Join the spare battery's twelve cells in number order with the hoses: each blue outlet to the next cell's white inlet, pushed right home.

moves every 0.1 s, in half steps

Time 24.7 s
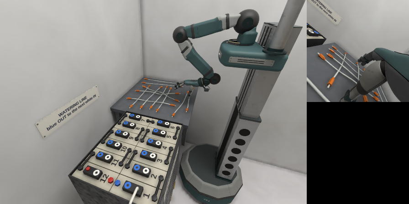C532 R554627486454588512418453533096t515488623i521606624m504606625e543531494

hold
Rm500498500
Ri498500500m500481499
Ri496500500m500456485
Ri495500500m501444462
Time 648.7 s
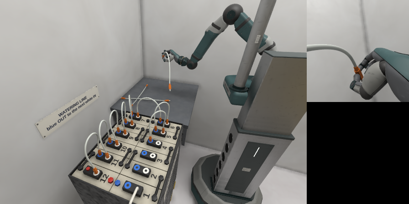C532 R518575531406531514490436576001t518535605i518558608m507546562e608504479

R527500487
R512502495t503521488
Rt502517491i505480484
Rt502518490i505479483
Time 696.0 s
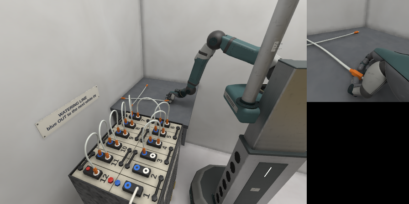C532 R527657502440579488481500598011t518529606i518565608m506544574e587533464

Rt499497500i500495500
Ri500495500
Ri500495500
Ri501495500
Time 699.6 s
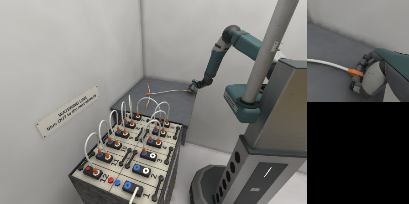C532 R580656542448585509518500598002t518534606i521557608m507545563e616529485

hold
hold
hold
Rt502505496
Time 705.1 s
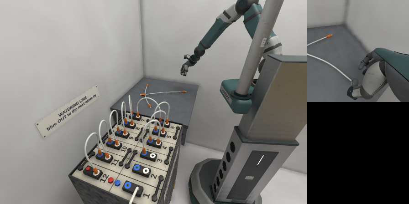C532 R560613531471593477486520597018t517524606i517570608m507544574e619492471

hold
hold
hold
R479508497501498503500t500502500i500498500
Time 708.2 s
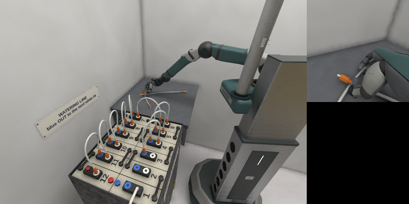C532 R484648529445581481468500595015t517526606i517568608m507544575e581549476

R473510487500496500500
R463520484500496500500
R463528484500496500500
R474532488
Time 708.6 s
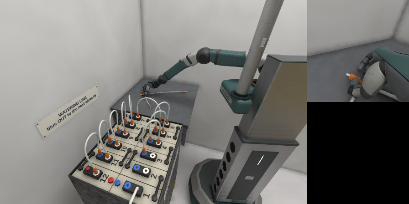C532 R477653526445581479465500594015t517526606i517568608m507544575e579557474

R485530494
R495522497
R498516499502500501500
hold
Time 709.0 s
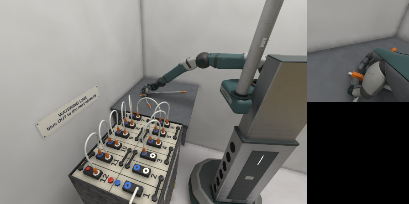C532 R476657526445581479464500593015t517526606i517568608m507544574e578564474

R502504501500500500500
hold
Rm499499500
Ri500495500
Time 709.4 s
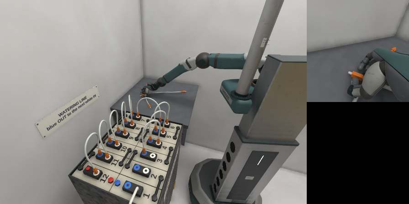C532 R476657526445581479465500593015t518526606i517568608m506544574e578564474

hold
Ri500495500
Ri501495500
Ri501495500m501500500
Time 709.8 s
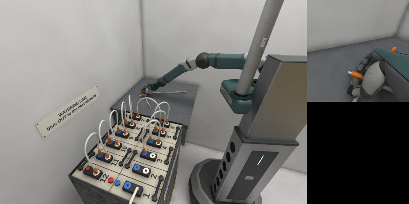C532 R476657526445581479465500594012t518526606i518562608m506543574e578564474

Ri501495500
Ri500495500
Ri500495500
Ri500495500
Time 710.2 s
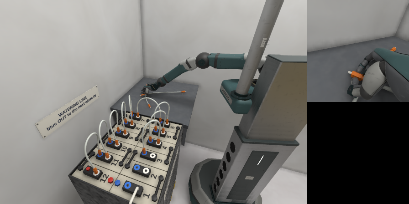C532 R476657526445581479465500593009t518526606i519556608m507543574e578564474

Ri501495499
Ri501495499
Ri500499499
Rt501511496i502491494m500500499
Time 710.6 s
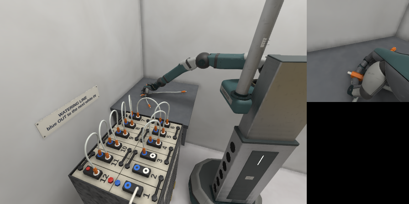C532 R476657526445581479465500593007t517526606i519553608m507543574e578564474

Rt502522491i504483487m500500497
R500500500t503528485i506478481
R500494500t503527484i506476480m500500497
R500490500t503527482i507475478m500500497
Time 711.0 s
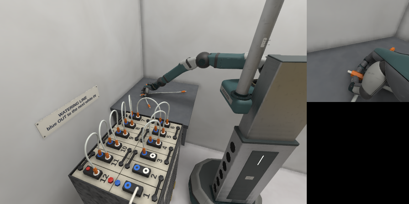C532 R476656526445581479465500593003t519531608i519554609m507545571e578564474

R500486500i507474477m500500497
R498482499i507473476m500500497
R500486500
Ri507473475m500500497
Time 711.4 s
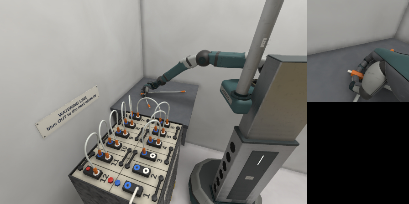C532 R476654526445581479465500593002t519533608i518555610m507545567e578561474

hold
hold
R500488500506496501500m500500497
R500480500515490501500
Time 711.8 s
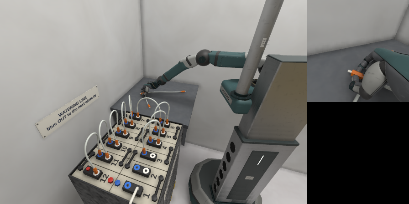C532 R476652526445581480463497593002t519533608i518555610m507545564e578560474

R500470500524484502500
R500464500529482502500
R500458500533480502500
R503460499536480501500
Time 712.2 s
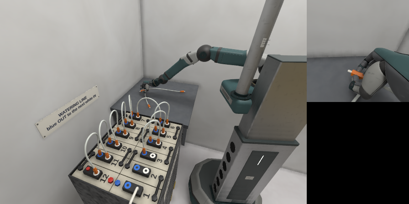C532 R476645526446584491451478584002t519533608i518555610m507545563e578553474

R504462500536482501500
R504464500536484501500
R504464500536484501500
R507466499537486499500
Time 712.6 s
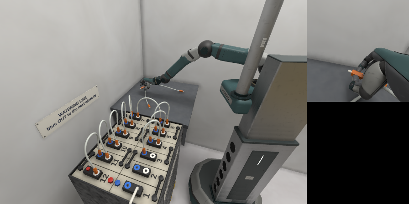C532 R477638527446584507442457570002t519533608i518555610m507545563e579547473

R509464500537486499500
R509466500537488499500
R508466502537488499500
R508468502537490499500
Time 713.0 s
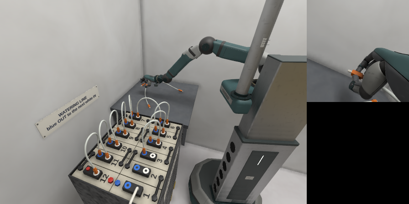C532 R479630528445580524437442551002t519533608i518555610m507545563e580542473

R508466502538490500500
R511468501538492500500
R511468501539494499500
R508468502539494499500
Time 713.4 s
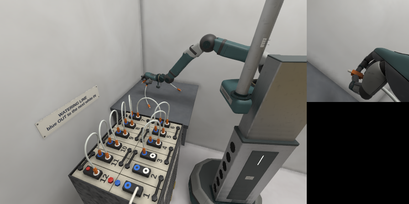C532 R481623530444571542434431529002t519533608i518555610m507545563e580539472

R508468502539496499500
R508470502539496499500
R508468502539498499500
R510468503539500499500
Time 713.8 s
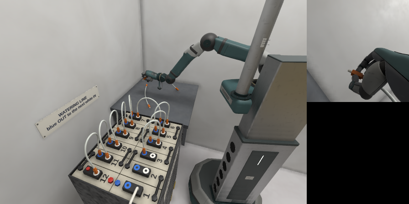C532 R482616531443557559433426507002t519533607i518555610m507545563e581537472

R514462503539500499500
R518452505539502499500
R528434506537504499500
R538418509535506498500t501524482i507472473
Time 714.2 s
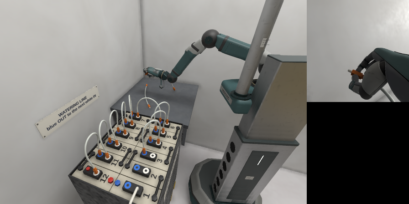C532 R487604532445539574432427488002t520533607i518555610m507545563e582533472

R546404511530508500500
R551402512523508499500
R556404514517508498500
R563408518514510496500
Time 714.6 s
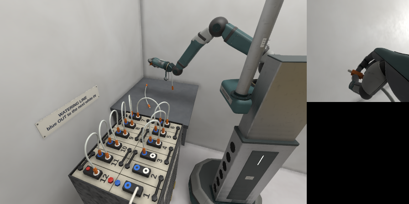C532 R498584535450528582430431481002t520533607i518555610m507545563e589518470

R573414524511512497500
R580422530509512496500
R586432535507514495500
R589440537506516494500
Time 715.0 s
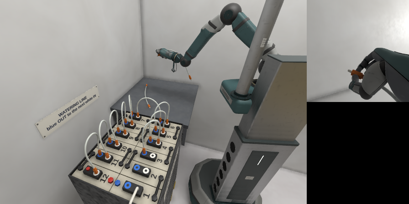C532 R514569541459524588427434483002t520533607i518555610m507545563e600503468

R594448540504516493500
R593452542504516493500
R585458537502516492500
R573466533501514494500
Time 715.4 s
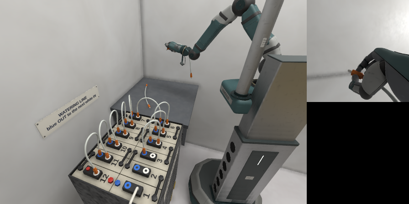C532 R533559548470524592422438490002t520533607i518555610m507545563e612493466

R555476525500510496500
R538484518501508498500
R519490510501504498500
hold
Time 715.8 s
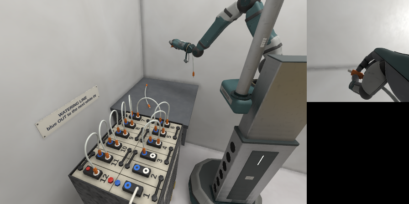C532 R539556551474524594421439493002t520533607i518555610m507545563e617490465

hold
hold
B498500496
B491500484
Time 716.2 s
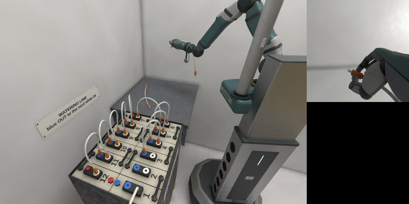C532 R540556551475524594421439494002t520533607i518555610m507545563e617490465

B482501467
R502498496 B472501451
R504498497 B465502439
B460502431
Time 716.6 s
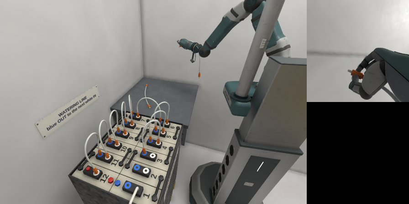C532 R560556554489524596421439506002t520533607i518555610m507545563e622490458

R502500501 B459503427
Rt500523483 B460503430
B464502435
B470502448
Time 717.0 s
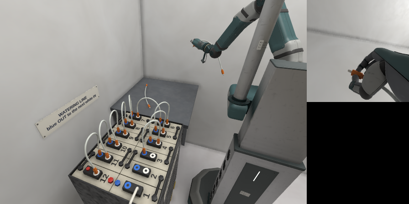C532 R586556554508524597423439521002t519533607i518555610m507545563e629490447

R498500499 B478501462
B487501479
R499500502 B495500496
R499500502 B495500508
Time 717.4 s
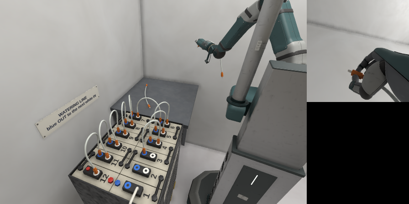C532 R592556552512524596424439525002t519533607i518555610m507545563e630490442

B489500518
B481500528
R497496494 B474499538
R497498496 B468499547
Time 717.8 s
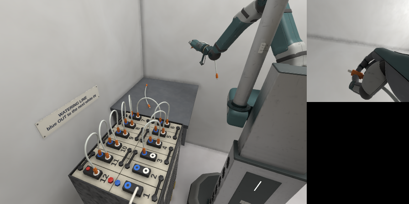C532 R574556540504524597423439518002t519533607i518555610m507545563e623490435

R498500499 B463498554
B458498561
R499498497 B454497569
B450497574
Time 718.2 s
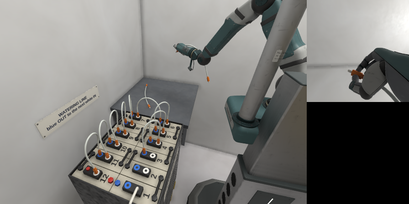C532 R539556509486524596421439504002t519533607i518555610m507545563e608490416

R499498497 B446496579
B444496581
B442495585
B441495586
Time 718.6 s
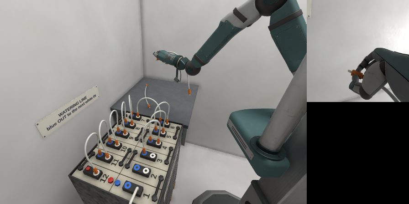C532 R504556460464524590422439485002t519533607i518555610m507545563e592490387

R501500498 B440495586
R502498496500500500500 B441495584
B443495583
R502500501 B445495580
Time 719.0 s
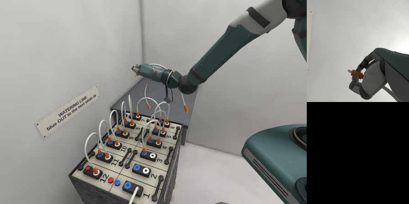C532 R481556401443524579428439466002t519533607i518555610m507545563e584490352

B447496575
B451496569
B455497564
R501500503 B460497558
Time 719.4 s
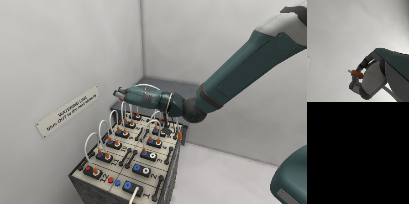C532 R473556351429524566436439453002t519533607i518555610m507545563e584490322

Ri508472472 B464498550
B470498542
R501500503 B476499533
B483499524
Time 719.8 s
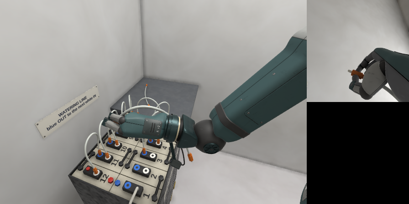C532 R474556322422524558442439446002t519533607i518555610m507545563e588490303

R500500504 B490499515
R501500503
hold
hold
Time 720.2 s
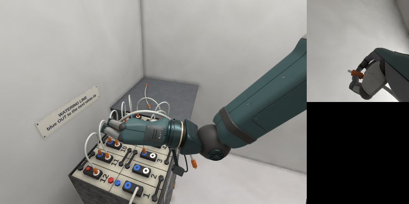C532 R474556318421524556443439445002t519533607i518555610m507545563e589490300

hold
hold
hold
hold
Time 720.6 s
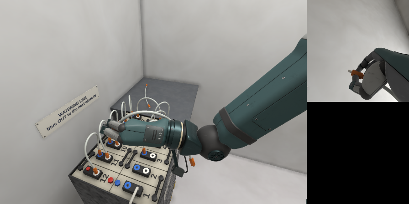C532 R474556318421524556443439445002t519533607i518555610m507545563e589490300

hold
hold
hold
R501500503
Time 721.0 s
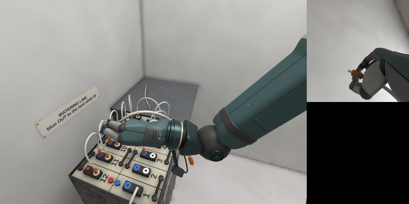C532 R474556317421524556443439445002t519533607i518555610m507545563e589490300

R501508510500502500500
R504518522501504498500
R506532540499508497500
R509544555499510497500
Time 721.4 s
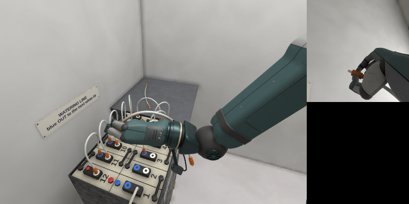C532 R475561323423525559440440447002t519533607i518555610m507545563e587491301

R510556569500512496500
R511562576500514496500
R512566579500514496500
R511568576500514496500
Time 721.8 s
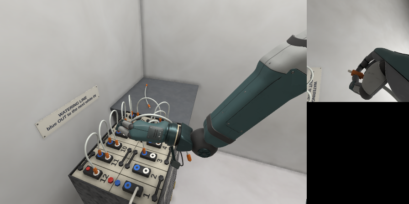C532 R477574338429527566434442453002t519533607i518555610m507545563e580498308

R509574571500512496500
R510582562500512496500
R506590547499508493500
R504596530499506493500
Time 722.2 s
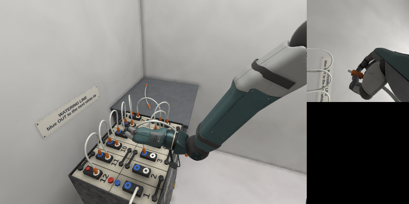C532 R479592350435529570429444458002t519533607i518555610m507545563e573508315

R503600515500504491500
R502602505502502488500
R502602501502500480500
R501598498502500476500
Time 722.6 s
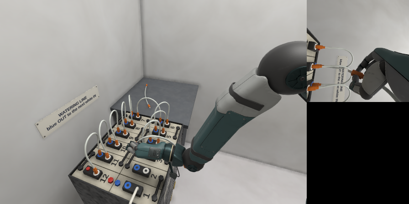C532 R479613351439535571423452458002t519533607i518555610m507545563e565521318

R501586498503500474500
R501570498503498477500
R500548500502500483500
R500532500499500488500
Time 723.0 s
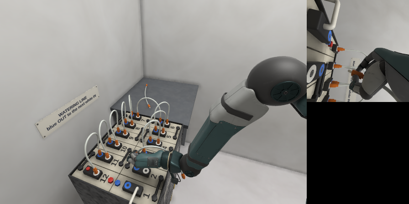C532 R479626351444541572418464456002t519533607i518555610m507545563e562528319

R500516500499500493500
hold
hold
hold
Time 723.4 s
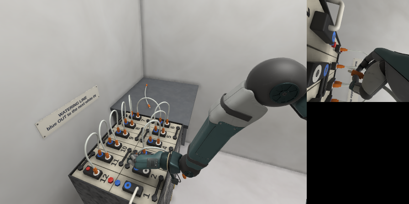C532 R479628351445543571417466456002t519533607i518555610m507545563e562529319

R501506498500500491500
R501516498502498483500
R501526498503498474500
R500532500504496468500
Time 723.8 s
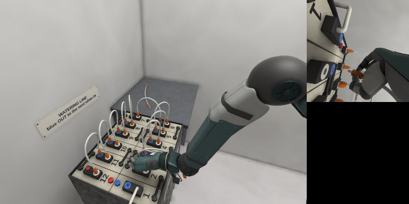C532 R480632351450549571414478455002t519533607i518555610m507545563e562528318

R500528500503496470500
R501524498503496474500
R501516498502496480500
R500510500500498487500
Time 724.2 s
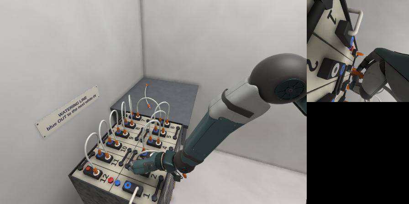C532 R480637351456555571413493452002t519533607i518555610m507545563e563527318

R500504500
hold
hold
R502506501503500504500
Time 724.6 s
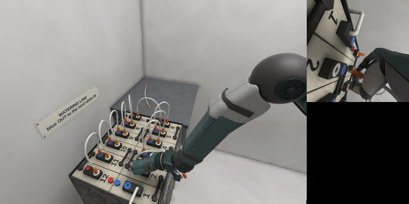C532 R480637351457556571413494452002t519533607i518555610m507545563e563526318

R501512503506498506500
R499514502
R497510501
R500508500
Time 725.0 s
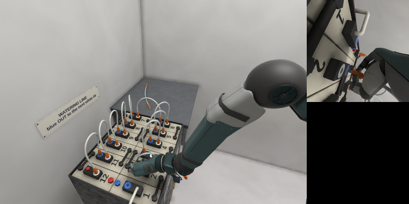C532 R480640351455553572413494451002t519533607i518555610m507545563e561529318

R500508500
R500508500t501523484i508471471
R500508500
R500506500500500500500
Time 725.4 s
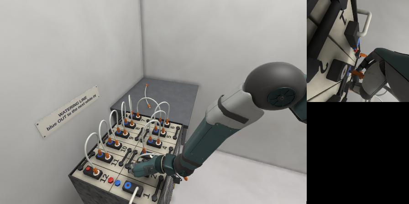C532 R480641351455553572413493451002t518533607i518555610m507545563e561531318

hold
R499504502
hold
R499504502501500498500
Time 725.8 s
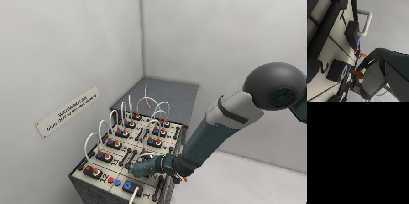C532 R480641351455553572413493451002t518533607i518555610m507545563e561531318

R497504501501498489500
R496504500502496480500
R497506501500498484500
R499510502
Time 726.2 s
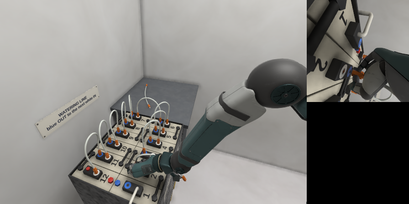C532 R479642351459557572414502449002t517533607i518556610m507545563e561529318

R502514501
R502516501
R504518500
R506520501501500498500
